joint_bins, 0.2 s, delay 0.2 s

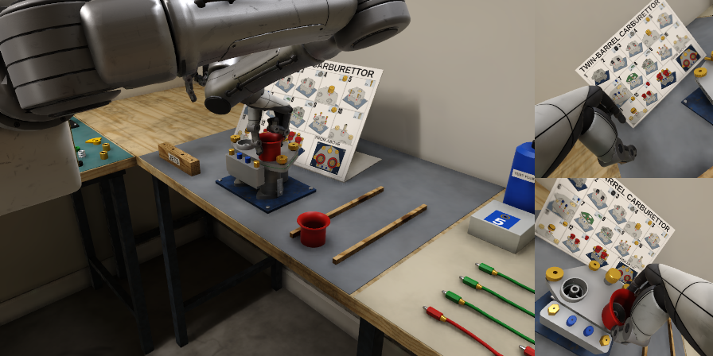R joints 91 36 -104 121 41 -76 120, 585 11 138, 2 0 -100, 100 -1 2, 32, tips 13 17 133, 17 81 135, 7 48 68, -11 46 61. L joints 97 82 -121 124 39 -37 86, 616 326 183, 0 0 -100, -99 10 0, 27, tips 14 -20 134, 16 -81 135, 7 -47 80, -11 -44 71. Torso joints 756. Base. Camera -51 -726 537, 58 68 -45, 76 -65 -2

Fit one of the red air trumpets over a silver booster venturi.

128 128 128 128 129 128 128 92 127 124 128 128 132 128 128 128 129 128 128 129 128 128 128 128 128 128 128 68 128 128 128 128 128 128 128 128 128 128 128 128 128 128 128 128
